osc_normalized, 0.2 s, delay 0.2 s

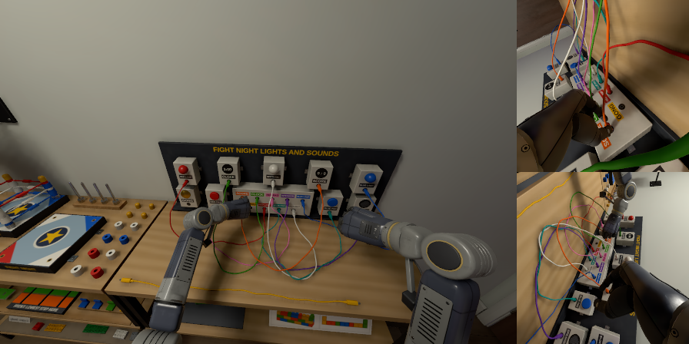R 496 -228 215, 73 -23 -65, 31 95 0, 7, tips 15 31 125, 15 63 125, 7 43 74, -10 40 66, -21 39 59. L 682 120 109, 94 6 -33, 0 99 17, 2, tips 16 -33 124, 16 -56 125, 6 -44 65, -11 -43 58, -22 -41 53. Base. Camera 122 7 626, 84 7 -54, 8 -100 0

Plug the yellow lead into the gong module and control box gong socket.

[-0.006, 0.002, -0.011, 0.000, 0.002, -0.014, 0.85, 0.000, 0.000, 0.000, 0.000, 0.000, 0.000, 0.000, 0.000, 0.000, 0.000, 0.000, 0.000, 0.000, 0.000, 0.000, -0.011, -0.004, 0.008, 0.000, 0.000, 0.000, 0.84, -0.007, -0.006, 0.000, -0.003, -0.002, 0.006, 0.000, 0.000, 0.013, 0.000, -0.008, -0.001, 0.000, 0.000, 0.006, 0.000, 0.000, 0.000]
